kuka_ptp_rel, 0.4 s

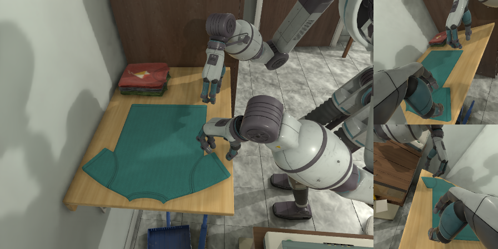R joints 41 13 -34 128 41 -96 -18, 482 73 869, 0 0 -100, 28 96 0, 44, tips 22 25 153, 30 89 155, 6 89 155. L joints 10 23 26 139 51 -95 -21, 441 346 873, 1 0 -100, -87 49 0, 44, tips 22 -25 153, 30 -89 155, 6 -89 154. Torso joints 464. Base. Camera 423 820 1491, 16 -67 -72, -98 -16 -7

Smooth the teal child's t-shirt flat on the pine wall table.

R: PTP_REL {A1 -0.56, A2 -0.12, A3 0.13, A4 -0.64, A5 -1.84, A6 1.09, A7 1.00}
R: GRIP(37.3)
R: SET_thumb({thumb_x 0.0, thumb_y 0.7, thumb_z 0.1})
R: SET_index({index_x 0.0, index_y -4.7, index_z 0.0})
R: SET_middle({middle_x 0.0, middle_y -4.4, middle_z 0.0})
L: PTP_REL {A1 -1.05, A2 -1.25, A3 -0.03, A4 0.33, A5 -2.91, A6 1.35, A7 0.95}
L: GRIP(37.2)
L: SET_thumb({thumb_x 0.0, thumb_y -0.8, thumb_z 0.1})
L: SET_index({index_x 0.0, index_y 4.7, index_z 0.0})
L: SET_middle({middle_x 0.0, middle_y 4.4, middle_z 0.0})
